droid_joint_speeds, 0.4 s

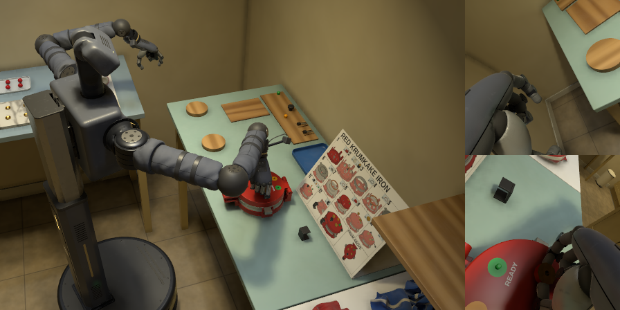R joints 89 60 -99 101 73 -115 157, 461 -415 75, 1 0 -100, -46 -89 0, 10, tips 13 30 106, 18 65 107, 6 45 63, -10 43 56, -22 42 51. L joints 124 94 -112 120 83 -65 18, 452 402 184, 0 0 -100, -98 18 0, 42, tips 15 -7 118, 15 -86 120, 7 -43 74, -10 -40 66, -21 -39 59. Torso joints 686. Base. Camera -355 -1297 1295, 45 60 -66, 82 -58 4

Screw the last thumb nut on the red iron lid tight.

[0.00, 0.00, 0.00, 0.00, 0.00, 0.00, 0.00, 0.84, -0.016, -0.051, 0.021, -0.007, 0.047, 0.018, 0.000, 0.000, 0.000, 0.000, 0.000, 0.000, 0.000, 0.000, 0.000, 0.00, 0.00, 0.00, 0.00, 0.00, 0.00, 0.00, 0.56, 0.000, 0.000, 0.000, 0.000, 0.000, 0.000, 0.000, 0.000, 0.000, 0.000, 0.000, 0.000, 0.000, 0.000, 0.000, 0.000, 0.000, 0.000, 0.000]
